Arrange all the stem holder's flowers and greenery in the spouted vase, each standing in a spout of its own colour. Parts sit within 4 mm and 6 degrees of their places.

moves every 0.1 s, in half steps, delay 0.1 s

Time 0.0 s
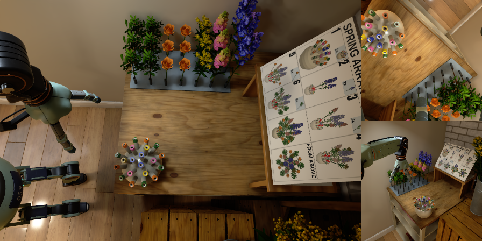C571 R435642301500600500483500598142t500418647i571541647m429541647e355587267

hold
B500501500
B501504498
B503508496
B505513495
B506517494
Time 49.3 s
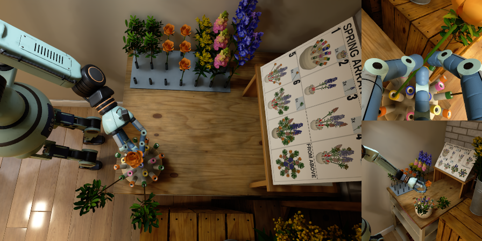C571 R475674281550543425414522455009t500493643i511509647m486509648e380588334

R477498426511534507500
R477504426512534508500
R477512426515534508500
R475518427515532508500
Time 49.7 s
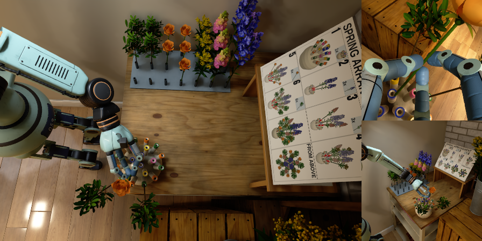C571 R469675265528553420404520480009t500493643i511509647m486509648e384590331

R474524428515532508500
R477530436515530508500
R481536446512524508500
R486532465508516506500
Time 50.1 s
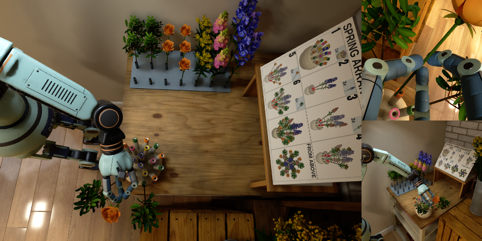C571 R464682251507563423401515503009t500493643i511509647m486509648e392594325

R492522481504510502500
R496512493501504502500
hold
hold
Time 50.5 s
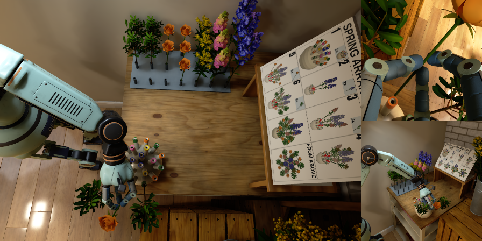C571 R462686248502564424401513508009t500493643i511509647m486509648e394596323

hold
R500500503
R502502506503498500500
R502504506
R501504507503498500500
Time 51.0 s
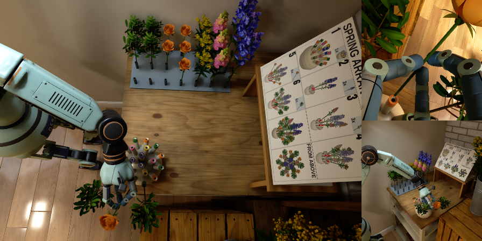C571 R463686249503565424401513507009t500493643i511509647m486509648e394596323

R501506507501498502500
R501506507501498502500
R502508506
R502508506
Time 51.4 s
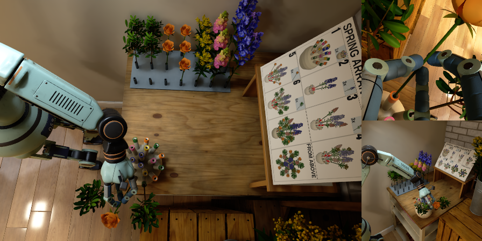C571 R463687251504566425401512506009t500493643i511509647m486509648e394596323

R502510506
R501510507
R501508507
R502508506
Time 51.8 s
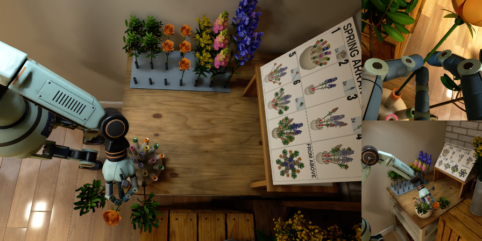C571 R463689252503566425401512506009t500493643i511509647m486509648e395597324

R502510506
R502510506
R502508506
R502508506
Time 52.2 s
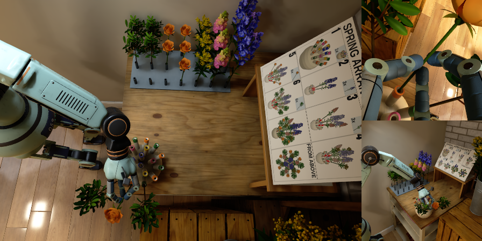C571 R464691253503566425401512506009t500493643i511509647m486509648e396597324

R502508506
R502508506
R502508506
R502508506
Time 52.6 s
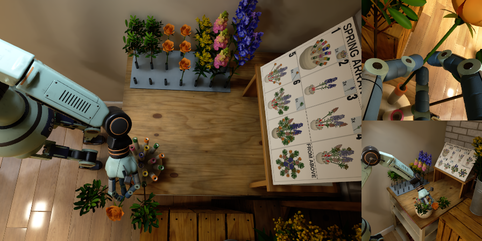C571 R464693255503566425401512506009t500493643i511509647m486509648e397598324

R502508506
R501510507
R501510507
R502508506
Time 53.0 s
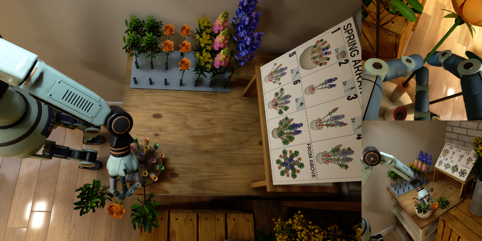C571 R465695256503566425401512506009t500493643i511509647m486509648e398599324

R502508506
R502508506
R500500500
hold
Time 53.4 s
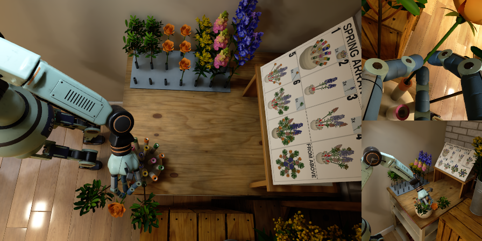C571 R465696257503566425401512506009t500493643i512509647m487509647e399599324

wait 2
Rm499498499
Rm497498499
R500500500t500508495i496494497
Rt500503498i499497499m500499500
R497500500t500499500i501500500m501499500
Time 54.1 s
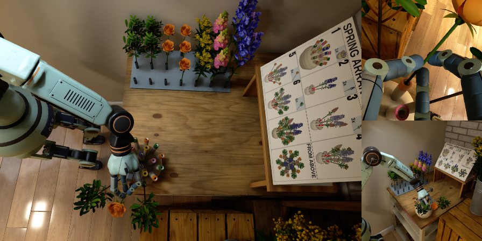C571 R465696257503566425401512506010t500494643i512510647m485510647e399599324

Rt500497500i503501500m499500500
hold
Rt500499500
hold
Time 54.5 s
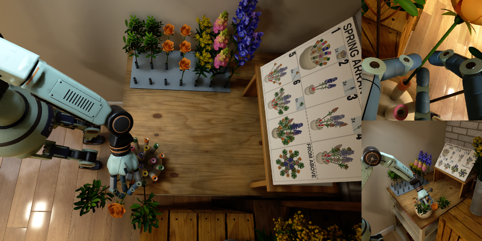C571 R465696257504566425401512506014t500491643i514511647m485510647e399599324

hold
R501494507
R499486517
R502478530499496498500
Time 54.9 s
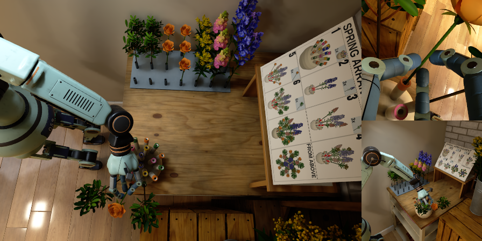C571 R465695258503566425401512506015t500490644i514511647m485510647e398598325

R503472541496492498500t500498501i500499500
R507468552492484496500t500495502i500498500m500499500
R513468559489474493500t500494502m501499500
R517476564489468493500t500495502
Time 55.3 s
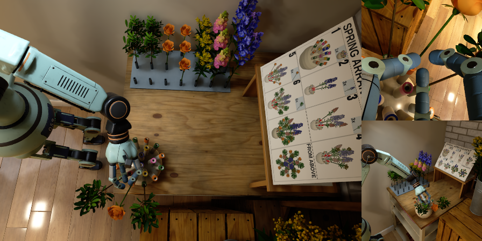C571 R466689267512563423401515496017t500488645i515510647m484510647e391593330

R517484567488466495500m501499500
R520494567486468493500
R524500569488468492500
R525506570489466493500
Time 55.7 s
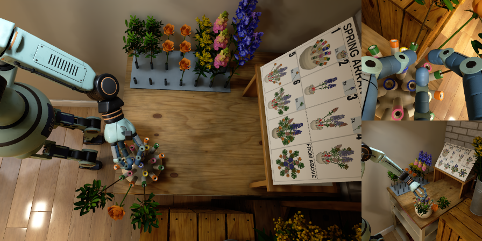C571 R471685282534554423406518471018t500484646i515509647m485509647e386591334

R525512570488466495500
R526516572488466492500
R528518573488466492500
R528520573489464493500
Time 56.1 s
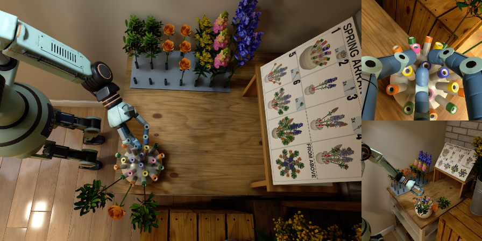C571 R477688298556545430418519446018t500484646i515509647m486509647e388592338

R528520571491466492500
R527522569491466492500
R527524569491466492500
R524524569488466492500
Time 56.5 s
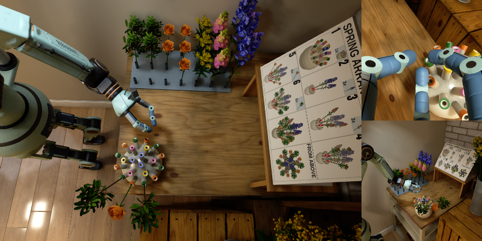C571 R483692314574536444435518426018t500484646i515509647m486509647e394595341

R524524569488464492500
R524524566491464492500
R523526564491464492500
R523526564491464492500
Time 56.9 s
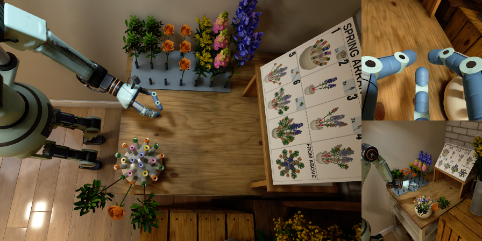C571 R489697330589527463458514411018t500484646i515509647m486509647e402600344

R522526563491464492500
R519526563491466492500
R517528561491464492500
R519528560492464494500
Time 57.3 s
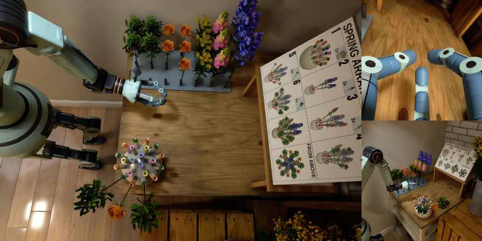C571 R493703345597520485483509402018t500484646i515509647m486509647e410607346

R519526557494464492500
R516526557492464491500
R517528554492464491500
R517526548494468492500
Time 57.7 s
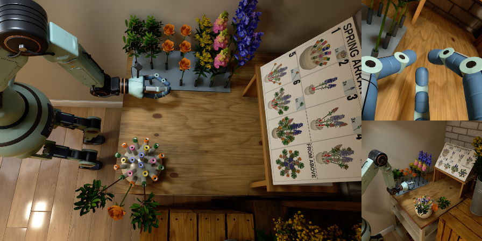C571 R497709359598515511510504401018t500484646i514509647m486509647e417616346

R518522543494472492500
R516516531495478494500
R515512518497486497500
R512504508499494498500
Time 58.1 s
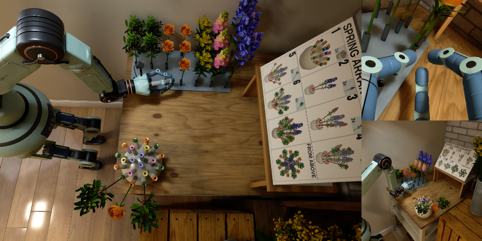C571 R500713368595511528528500404018t500484646i514509647m486509647e422621345

R504502502
R500500500
hold
hold
R506500500
